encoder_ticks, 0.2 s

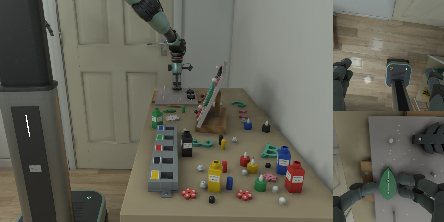R joints -8 45 52 56 -58 150, 279 -615 12, -1 1 -100, -100 2 1, 33, tips 0 -27 129, 12 23 131, -12 24 131. L joints 35 -7 80 -6 -115 91, 579 187 287, 0 0 -100, 0 -100 0, 126, tips 0 75 145, 12 -74 147, -12 -74 147. Torso joints 930. Base. Camera -1229 -492 420, 94 -4 -33, -5 -100 0
1959,2559,2645,2690,1385,3759,33,0,-27,129,12,23,131,-12,24,131,2448,1969,2953,1977,742,3088,126,0,75,145,12,-74,147,-12,-74,147,930,0,0,2048

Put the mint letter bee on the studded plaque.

1946,2569,2667,2697,1380,3772,34,0,-26,130,12,24,131,-12,24,131,2448,1969,2954,1977,742,3088,126,0,75,145,12,-74,147,-12,-74,147,930,0,0,2048
